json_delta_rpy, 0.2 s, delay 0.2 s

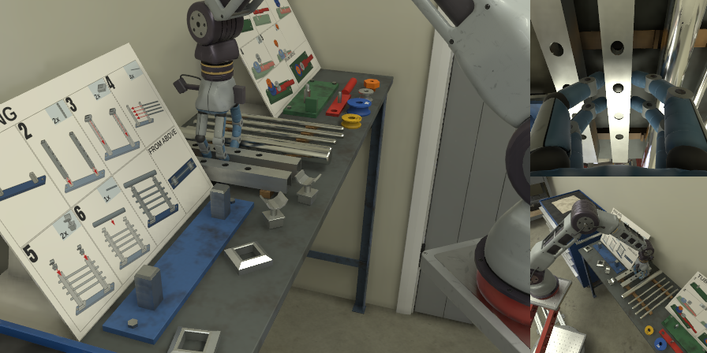R 550 -561 42, 0 1 -100, -63 -78 -1, 27, tips 18 -22 147, 18 22 147, -18 22 147, -18 -22 147. Base. Camera 819 445 539, -30 -83 -47, -94 34 0

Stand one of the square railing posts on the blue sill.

{"arm": {"position": {"x": 0.1, "y": 0.1, "z": 3.7}, "grip": 0.07, "thumb": {"thumb_x": 0.0, "thumb_y": 12.5, "thumb_z": -7.6}, "index": {"index_x": 0.0, "index_y": -16.7, "index_z": -13.1}, "middle": {"middle_x": 0.0, "middle_y": -17.0, "middle_z": -12.8}, "ring": {"ring_x": 0.0, "ring_y": 16.8, "ring_z": -12.7}}}
